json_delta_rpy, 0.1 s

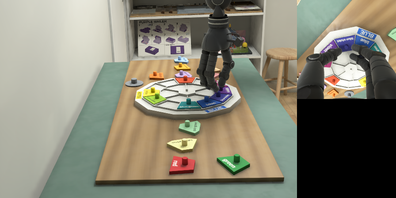R 563 -62 84, 0 1 -100, 40 92 1, 25, tips 0 -25 176, 15 23 178, -15 21 177. Base. Camera 265 1132 510, 38 -85 -36, -92 -39 -4

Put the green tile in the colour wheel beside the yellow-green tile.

{"arm": {"position": {"x": -6.0, "y": 16.2, "z": 0.7}, "rotation": {"roll": -0.1, "pitch": 0.1, "yaw": 0.3}, "grip": 0.17, "middle": {"middle_x": 0.0, "middle_y": 1.1, "middle_z": 0.6}}}
